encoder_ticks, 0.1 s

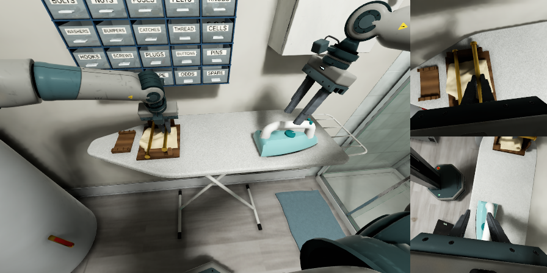R joints -15 106 24 116 -61 80 -48, 454 -431 1097, 5 26 -96, 98 -19 0, 50. L joints 103 13 -110 95 -99 65 73, 676 -24 951, 34 -7 -94, -21 -98 0, 13. Torso joints 696. Base. Camera 133 -27 1423, 68 -21 -71, -30 -95 0
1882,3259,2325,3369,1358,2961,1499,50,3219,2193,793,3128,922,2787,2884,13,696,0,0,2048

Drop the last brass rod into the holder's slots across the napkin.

1881,3259,2325,3369,1358,2961,1499,50,3202,2191,784,3125,904,2777,2892,0,696,0,0,2048
